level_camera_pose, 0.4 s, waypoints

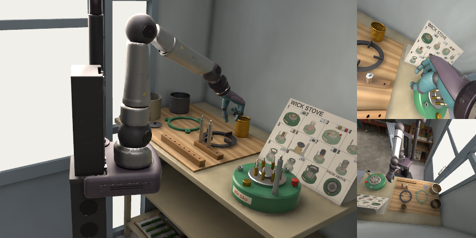R 252 565 1459, 2 100 1, 95 -3 31, 16, tips 15 25 125, 16 68 125, 7 44 74, -10 40 66, -21 39 60. Base. Camera 776, 2 37 93, 100 -6 0
R563641615502600501595497531016t500500500i500500500m500500500r500500500l500500500 B500500500

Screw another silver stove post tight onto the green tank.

R548645634501600503561497579015r500500499l501500499
